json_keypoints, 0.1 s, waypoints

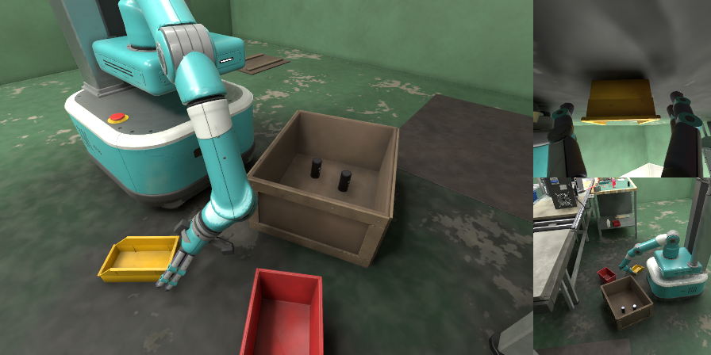R 355 -243 38, -48 -46 -75, 69 -72 -1, 106, tips 0 -69 119, 10 66 122, -10 65 122. Camera 734 -357 540, -51 58 -63, 75 66 0
{"arm": {"points": [413.4, -188.8, 128.1, 311.9, -197.8, 38.8, 398.7, -289.0, 38.1], "thumb": [0.0, -69.0, 119.1], "index": [9.7, 65.9, 121.6], "middle": [-9.7, 65.0, 121.5]}}

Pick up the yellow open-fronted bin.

{"arm": {"points": [407.2, -192.5, 112.9, 303.9, -203.2, 25.9, 390.3, -294.8, 25.7], "thumb": [0.0, -61.0, 122.1], "index": [9.7, 58.9, 124.5], "middle": [-9.7, 59.7, 124.1]}}
